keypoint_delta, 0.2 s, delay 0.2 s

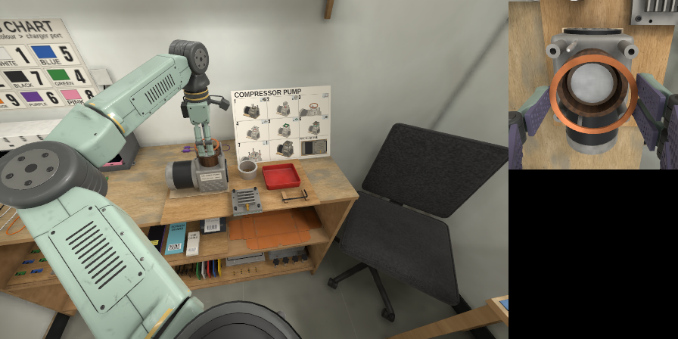R -154 359 519, 0 100 0, 16 0 -99, 78. Base. Head -11 42. Camera 554, 0 67 74, 100 0 0

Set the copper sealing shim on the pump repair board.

R523477483478500484523500517
